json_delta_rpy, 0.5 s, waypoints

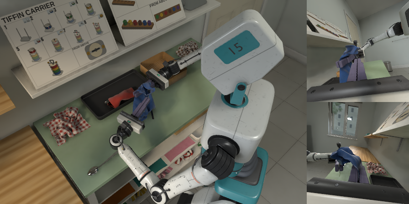R 529 -47 974, 39 91 -10, 92 -39 1, 3. L 465 -37 964, -12 -97 19, -99 11 -8, 2. Base. Camera 51 764 1942, 29 -61 -74, -90 -43 0

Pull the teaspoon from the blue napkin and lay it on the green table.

{"right": {"position": {"x": 10.8, "y": -2.2, "z": 0.0}, "rotation": {"roll": 0.0, "pitch": 0.5, "yaw": -0.5}, "grip": 0.00}, "left": {"position": {"x": -4.6, "y": -0.8, "z": 0.2}, "rotation": {"roll": -0.1, "pitch": -0.8, "yaw": -1.2}, "grip": 0.00}, "base": {"forward": 0.0, "left": 0.1, "turn_left": 0.0}}
